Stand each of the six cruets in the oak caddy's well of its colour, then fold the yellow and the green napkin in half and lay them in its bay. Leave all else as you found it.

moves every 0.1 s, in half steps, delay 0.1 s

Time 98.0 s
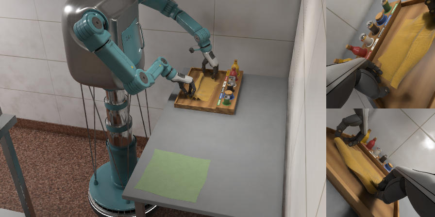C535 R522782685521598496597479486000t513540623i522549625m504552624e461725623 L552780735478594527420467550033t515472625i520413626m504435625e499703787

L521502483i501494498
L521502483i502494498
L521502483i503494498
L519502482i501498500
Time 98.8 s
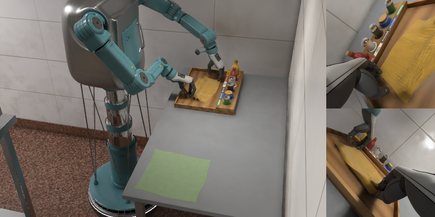C535 R522781685521598496597479486000t513540623i522549625m504552624e461725623 L558780730478594527420467550034t515472625i521410625m504435625e503705780

hold
L500494502497498497500t500507500i500520500m500493500
L498482502494496493500i500524499
L497470503490494490500i500518499
L494466501487494486500t500502500i500504500
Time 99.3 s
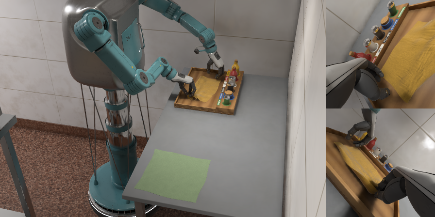C535 R522781685521598496597479486000t513540623i522549625m504552624e461725623 L557776730483596522417474549033t515478625i521431625m504428625e501703784

L487472505486492484500i500497501
L480480504486492484500
L471490506484492485500
L464498506484492485500
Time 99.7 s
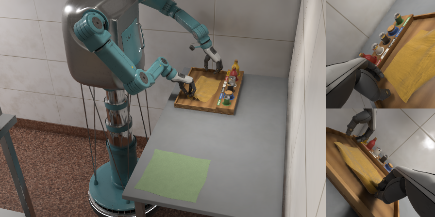C535 R522782685521598496597479486000t513540623i522549625m504552624e461725623 L554773731492599512412487546035t515478625i521428626m504428625e495701792

L459504507484492485500
L458506505486492484500
L462510504487492486500
L468516503487492486500
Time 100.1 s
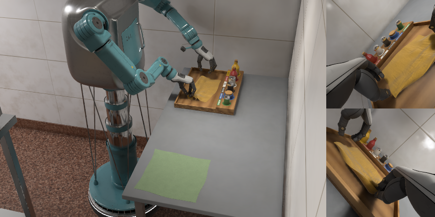C535 R522782685521598496597479486000t513540623i522549625m504552624e461725623 L545774731503600500409503541035t515478625i521428626m504428625e486700799

L474532503490496492500
L482548504
L492546502
L498534500
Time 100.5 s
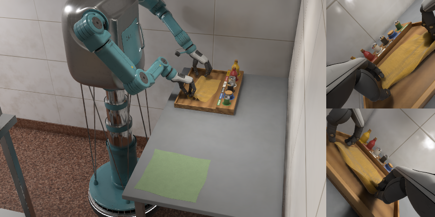C535 R523782685521598496597479486000t513540623i522549625m504552624e461725623 L542783732506600497409506540035t515478625i521428626m504428625e481704799

L500518500
hold
hold
hold
hold
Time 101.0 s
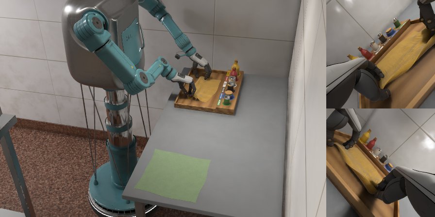C535 R522782685521598496597479486000t513540623i522549625m504552624e461725623 L542783732506600497409506540035t515478625i521428626m504428625e481705798

hold
L502504500t500497500i500504500m500502500
L504504499t500494500i500506500m500505500
L506504499i500506500
L506504499t500494500i500506500m500505500
L506504499t500494500i500506500m500505500
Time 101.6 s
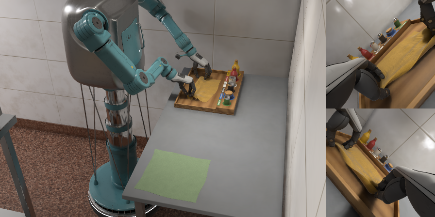C535 R522782685521598496597479486000t513540623i522549625m504552624e461725623 L543783731506600497409506540025t515474625i521435626m504433625e482705797

L506504499t500494500i500506500m500505500
L506504499t500494499i500506499m500505500
L506504499t500493499i500506499m500505500
L508504498i500506500m500505500
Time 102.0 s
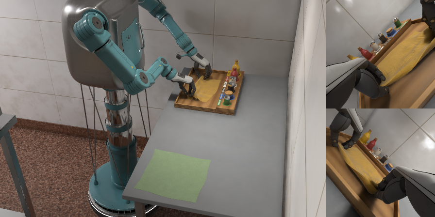C535 R522782685521598496597479486000t513540623i522549625m504552624e461725623 L544784731505600497409506540015t515470625i521441625m504438625e482706797

Lt500495500m500505500
L505502497t500496500i500504500m500505500e505500497
L505502497t500496500i500506500m500505500e505500497
Lt501495500m500505500e503502497
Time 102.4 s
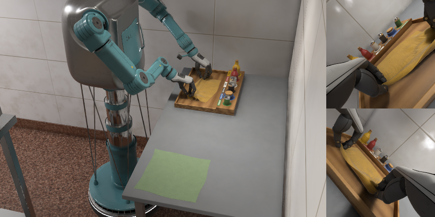C535 R522781685521598496597479486000t513540623i522549625m504552624e461725623 L545784731506600497409506540005t515465624i521447626m504444625e483706796

Lt500495500i500505499m500505500
Lt501494500i500505499m500505500
Lt500493500m500506500
Lt501492498m500503499
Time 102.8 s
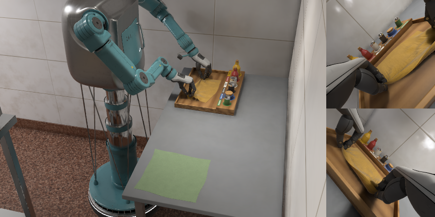C535 R522781685521598496597479486000t513540623i522549625m504552624e462725623 L545783730506600497409506540000t515463626i522450626m504449626e483706796

Lt502481493i498512495m501506496
Lt503471488i497518492m501510495
Lt504468486i497520490m501511494
Lm501510495
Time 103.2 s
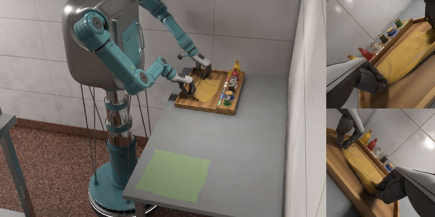C535 R522781685521598496597479486000t513540623i522549625m504552624e461725623 L545784730506600497409506540000t513462625i521451625m503452625e483706796

hold
hold
hold
hold
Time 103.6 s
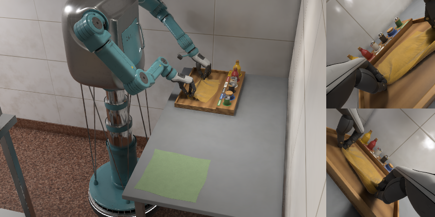C535 R522782685521598496597479486000t513540623i522549625m504552624e461725623 L546784730506600497409506540000t513462625i521450625m504452625e483706796

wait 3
R500492500501502506500 L500492500500496500500
R502482500502504510500 L500482500502494502500
R504472499503508512500 L498470502503492503500
R502468502503510514500 L495464503501492504500
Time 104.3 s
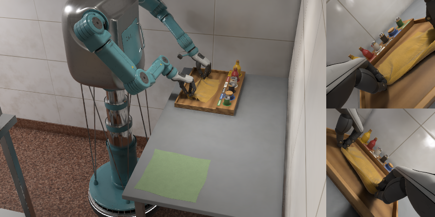C535 R523778684516599497597484482000t513540623i522549625m504552624e463724623 L545780730505600498407505537000t513461625i521450625m504452625e483705797

R502464502504512518500 L489458504501490504500
R502460502504512520500e522484508 L485454507503488505500
R504464499504510518500e525482503 L487458507503490505500
R503472497503508514500e521482502 L491468504501492504500
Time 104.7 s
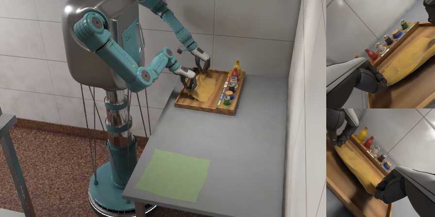C535 R523771685503600499597497474000t513540623i522549625m504552624e467721624 L543771732502600500404502530000t513461625i521450625m504452625e484701800

R502484500e513488501 L494484501
R500494500500502502500
L500500500
R500500500
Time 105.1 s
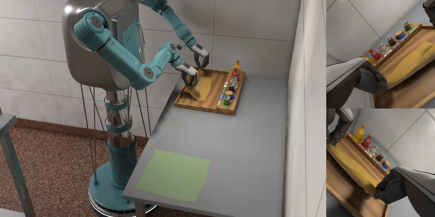C535 R523769684499600500596500472000t513540623i522549625m504552624e468720624 L542769732501600500404501528000t513461625i521450625m504452625e484700801

hold
hold
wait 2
R496486501500500502500e511490496 L494488501501500504500
R492470502501500504500e525478491 L488472503501500506500
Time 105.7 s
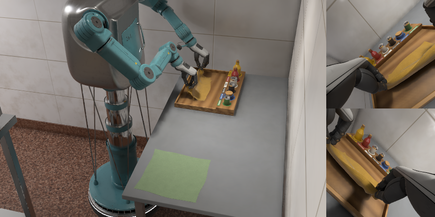C535 R522767685499600500596501472000t513540623i522550625m504552624e469719624 L541767732499600500404499528000t513461625i521450625m504452625e484699801

R488454503502500508500e536464486 L483454506504500507500
R486444503502500510500e540454487 L479444507504500509500
R481436506504500511500e542448487 L475438507503500512500
R475438507505502513500e541448489 L471440508503500514500
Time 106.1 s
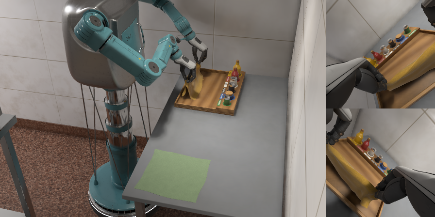C535 R518755686492600503596508472000t513540623i522550625m504552624e477710621 L536756734492600502404492528000t513461625i521450625m504452625e485692804

R463452510503502516500e534454495 L461450510505500515500
R452472514504500520500e518472500 L450466515506500517500
R447496518507500521500e497504507 L444488516507500521500
R450518517506500519500e483528508 L444512516507500521500
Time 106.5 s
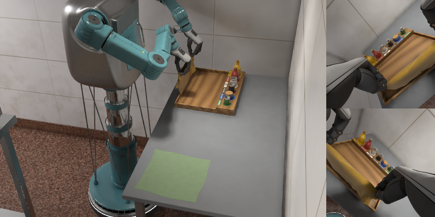C535 R509750688481598506594520472000t513540623i522550625m504552624e481705621 L527750736482598506406481527000t513461625i521450625m504452625e485684807

R466542511503500514500 L460538513503500514500
R484558503 L479556507501500506500
R503566497 L500566500
R519564494 L515566495
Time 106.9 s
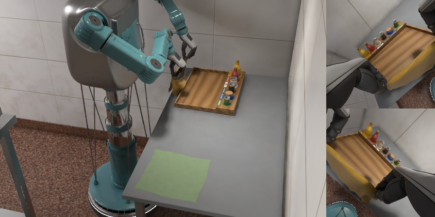C535 R506762689475597507593526472000t513540623i522550625m504552624e476711622 L522762738475597508407474527000t513461625i521450625m504452625e483688807

R536554488 L533558491
R550542485 L546546486
R560530483 L558532484e523538466
R564520482 L564524482500500500500
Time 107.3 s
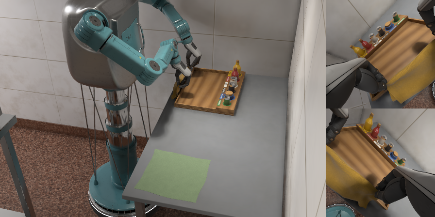C535 R514770687475597507593526472000t513540623i522550625m504552624e476712622 L530770735475597508407474527000t513461625i521450625m504452625e486697801

R563518480 L568520481
R563520480e512484508 L565520480
R561524481500500498500 L563522480500500498500
R562524483499500494500 L561526481499500496500
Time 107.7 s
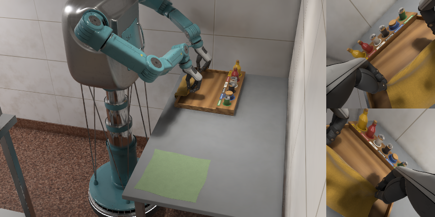C535 R529775682475597506593525473000t513540623i522550625m504552624e478709625 L545775731475597508407474527000t513461625i521450625m504452625e492704792

R560528483499500494500 L560528483499500494500
R556528484499500494500 L558528484498500492500
R546524486499500494500 L548524486
R536518488499500494500 L537520490499500494500
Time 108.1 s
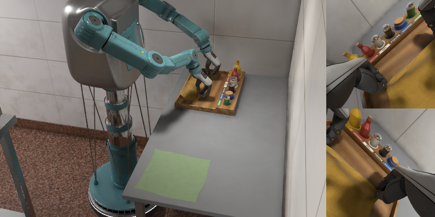C535 R539780680478597506593522472000t513540623i522550625m504552624e479707631 L556780728478597507406477527000t513461625i521450625m504452625e496709784

R521510493 L521510493
hold
hold
hold
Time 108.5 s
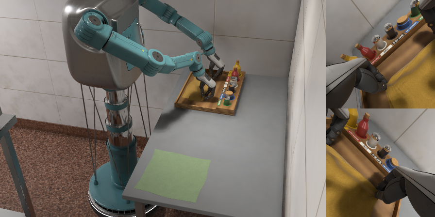C535 R542782679480598505594521472000t513540623i522550625m504552624e479707632 L558782727480598506406479527000t513461625i521450625m504452625e497710782

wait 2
R500500500500502500500t504519492i497485493m501498498 L500502500500502500500t505475490i498515493m501504497
R500500500500504500500t502497500i500507501m500514502 L500500500498504500500t503499498i500493501m500486501
Rt501471502i501531502m500529502 Lt501527501i501468502m500469502
Rt501463502i499537501m500532502 Lt501538500i498460500m500461500
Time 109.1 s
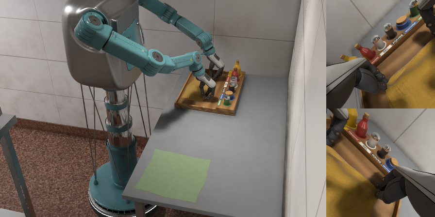C535 R542782679480598506593521471009t515536624i524557627m504564626e479707633 L558782727480598506407479529007t515463624i523443627m504439626e497709783

R500498500t501465500i498534499m500523500 Lt501536500i498467499
Rt500482499m500515499 Lt500519498i498483497
R510498498499498496500 L508498498499498496500i499494499
R517498494498496490500i499502499 L516498497498498492500
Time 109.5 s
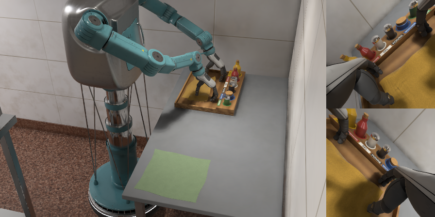C535 R542781679480598506593520471070t515503625i522590626m504588626e479707633 L559782727480598506406480529071t515497625i521410625m504410626e497709782

R519494494497496486500 L519496494497498488500
R515488495497498486500 L515490495496500489500
R506470499496500482500 L507472496496500489500
R494454499493500477500e504494462 L500454502498500490500t500499500m500497499
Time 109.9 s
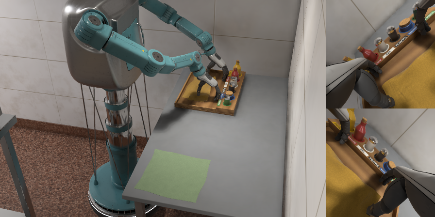C535 R546778678491600503596509472073t515502625i521590625m504591625e480707630 L562779726489599503405488528073t515498624i521409625m504411626e496709783

R478448503492500473500e501498455 L485438505498500490500
R463456500492500471500e489514459 L469430509498500490500m500499500
R451480498492500471500e471536469 L453438512496500491500
R446504497492502473500e459548480 L448452513496500491500
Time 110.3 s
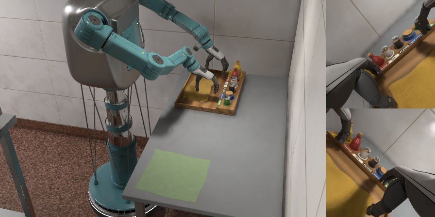C535 R542770677510600498596490472073t515502625i521591625m504591625e477710621 L558767727495600501404495528073t515497624i521409625m504409625e492704792

R452516496493502479500e459548488 L453470512
R464518495495500487500e470534492 L467484507499500496500
R481510498496500493500 L482492504
hold
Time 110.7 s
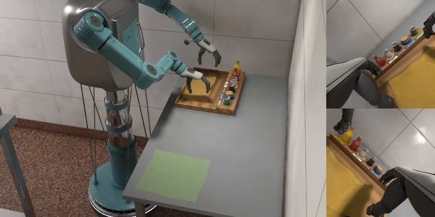C535 R533772676523597494593476473073t515502625i521591625m504591625e471717619 L550761729500600500404500528073t515497624i521409625m504409625e488700798

hold
R500502500
hold
hold
R500512500
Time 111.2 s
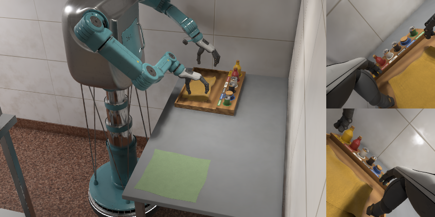C535 R533772676524597493593475472073t515502625i521591625m504591625e471717620 L549761729500600500404500528073t515497624i521409625m504409625e488700798

R502524500
R502532500
R502534502
R500530500e482516512
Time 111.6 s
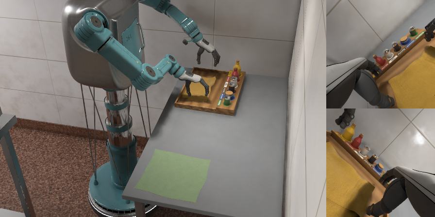C535 R533777676524597493593475472073t515502625i521591625m504591625e469718622 L549761729500600500404500528073t515497624i521409625m504409625e488700798

R500522500e481516508
R500512500e489510504
hold
hold
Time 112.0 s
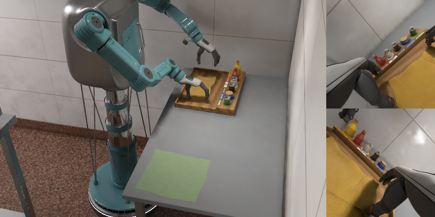C535 R533781677524597493593475473073t514502625i521591625m504591625e467721623 L549761729500600500404500528073t515497624i521409625m504409625e488700798

R490500502500500502500t501501500
R481500506501500506500
R475500509501500506500
R475500509501500506500
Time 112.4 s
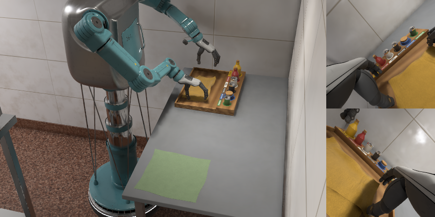C535 R530781678521598494594478472073t515503625i521591625m504591625e466721623 L549761729500600500404500528073t515497624i521409625m504409625e488700798

R475500509501500506500
R479496509504500507500
R487480507504500509500
R498460500503500512500
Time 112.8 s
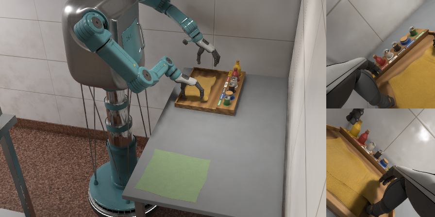C535 R526781679516599496595483472073t515503625i521591625m504591625e465722622 L549761729500600500404500528073t515497624i521409625m504409625e488700798

R515436495503500516500e527474484
R530424489504500520500e537464484
R534432487506500519500e534464489
R527450490505500515500
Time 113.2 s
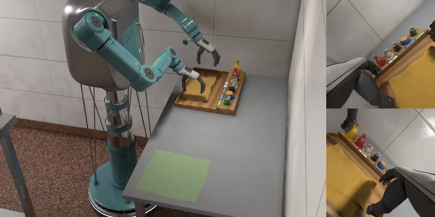C535 R530766678503600499596497472073t515503625i521591625m504591625e472716619 L549761729500600500404500528073t515497624i521409625m504409625e488700798

R515472495
R506490499
hold
hold
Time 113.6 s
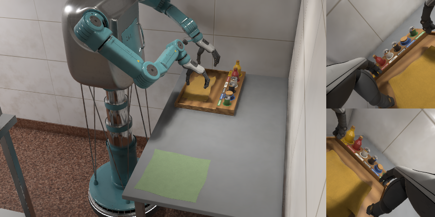C535 R532762677500600500596500472073t515503625i521591625m504591625e473714619 L549761729500600500404500528073t515497624i521409625m504409625e488700798

hold
R492506502497500505500
R483514506496500511500
R471520508496502517500e507496513
R464524512496502521500e513488512
R462526512495502524500e516486515
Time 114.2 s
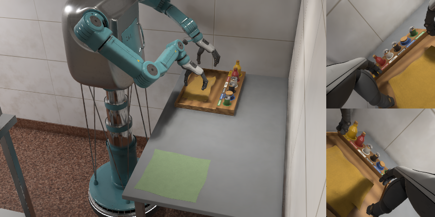C535 R526766679489599497595510471073t515503625i521591625m504591625e474713621 L549761729500600500404500528073t515497624i521409625m504409625e488700798

R461528510495502524500e512488518
R461528510495502526500e507494521
R461530510495502524500
R467538509496502519500
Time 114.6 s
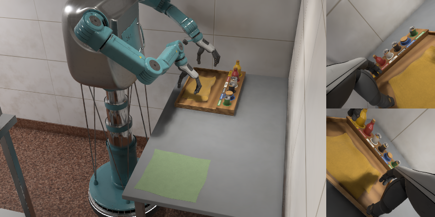C535 R518771680474596494592523469073t515503625i521591625m504591625e476712625 L549761729500600500404500528073t515497624i521409625m504409625e488700798

R477542507497500513500
R489540504497500507500
R496532501
R500518498
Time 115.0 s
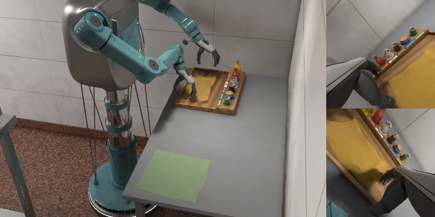C535 R514779682466594492590530468073t515503625i521591625m504591625e473715629 L549761729500600500404500528073t515497624i521409625m504409625e488700798

hold
hold
R491502504500500502500
R479502509i500501500
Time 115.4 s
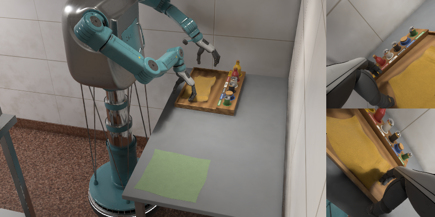C535 R513780682466594492590530468073t515503625i521591625m504591625e473715629 L549761729500600500404500528073t515497624i521409625m504409625e488700798

R473502510
R473502510
R473502510
R475502509
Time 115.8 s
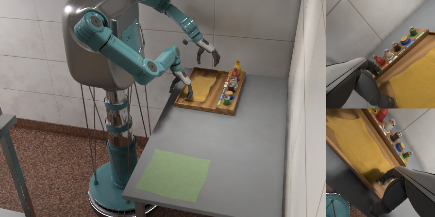C535 R507780684466594492590530468073t515503625i521592625m504591625e472716629 L549761729500600500404500528073t515497624i521409625m504409625e488700798

R483502506i501499501
hold
hold
R498504498i500498501
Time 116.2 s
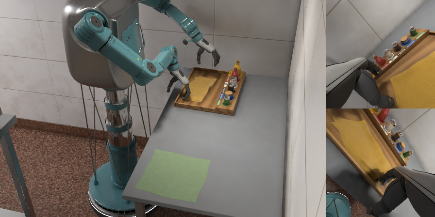C535 R506780685466594492590530468073t515503625i521592626m504591625e471717629 L549761729500600500404500528073t515497624i521409625m504409625e488700798

Ri500498500
Ri500498500
hold
hold
hold
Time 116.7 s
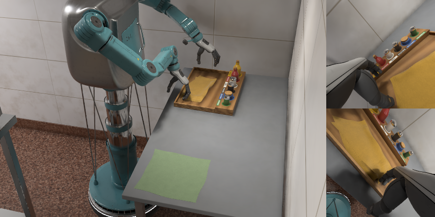C535 R506780685466594492590530468073t515503625i521591626m504591625e471717629 L549761729500600500404500528073t515497624i521409625m504409625e488700798

hold
Ri500499500
hold
hold
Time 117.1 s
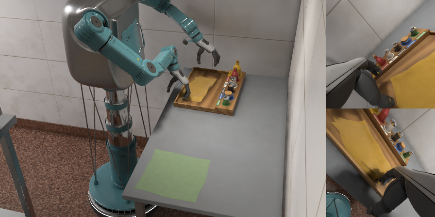C535 R506780685466594492590530468072t515503625i521590626m504591625e471717629 L549761729500600500404500528073t515497624i521409625m504409625e488700798

hold
hold
R498482498500500500500
R497458497502502498500e513488483
R501428485503502493500i500501500
